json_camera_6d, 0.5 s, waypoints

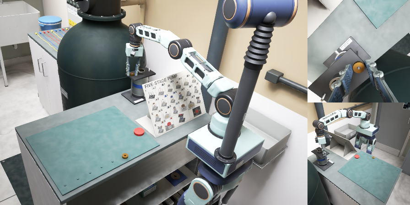R -133 -189 1689, -13 80 59, -97 3 -24, 37. Base. Camera 974, 8 -83 -55
{"arm": {"position": [-0.133, -0.189, 1.689], "rotation": [0.210, 0.602, -0.771, -0.970, 0.027, -0.243], "gripper": 0.037}, "base": [0.000, 0.000, 0.000]}

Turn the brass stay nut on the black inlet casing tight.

{"arm": {"position": [-0.134, -0.188, 1.689], "rotation": [0.209, 0.602, -0.771, -0.970, 0.028, -0.242], "gripper": 0.025}, "base": [0.000, 0.000, 0.000]}
